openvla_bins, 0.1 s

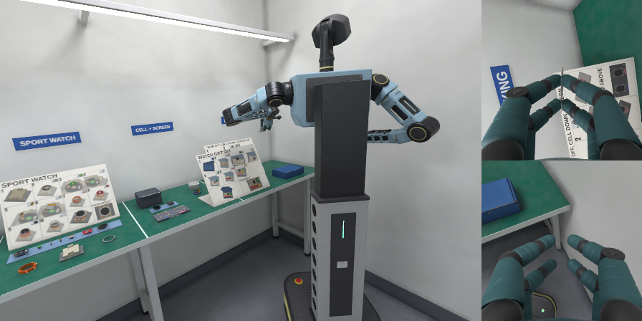R 639 -26 1438, -12 47 87, 97 -12 20, 14, tips 19 -15 131, 19 15 131, -19 15 131, -19 -15 131. L 169 -237 1589, -13 36 92, 20 92 -33, 0, tips 19 5 130, 19 -7 131, -19 -6 130, -19 6 130. Base. Camera 506, -8 -97 -23

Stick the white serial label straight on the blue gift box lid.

128 128 128 128 128 128 31 128 128 128 128 128 128 128 128 128 128 128 128 128 128 128 128 128 128 0 128 128 128 128 128 128 128 128 128 128 128 128 128 126 127
